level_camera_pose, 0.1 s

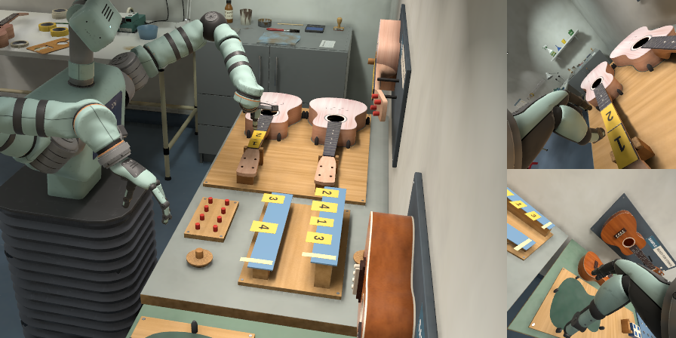R -203 647 983, 0 100 0, 90 0 -45, 81, tips 13 -10 103, 18 89 104, 3 90 105. L 19 797 1719, 3 98 18, -4 18 -98, 21, tips 13 -25 105, 14 -82 106, 5 -36 61. Base. Camera 934, 1 49 87, 100 -2 0
R449662496500600500590500455081t500500500i500500500m500500500 L505699680503598518496518402021t500500500i500500500m500500500 B500500500

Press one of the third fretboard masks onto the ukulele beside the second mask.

L504700673506599510507510401021t500504500i499510500m500500501
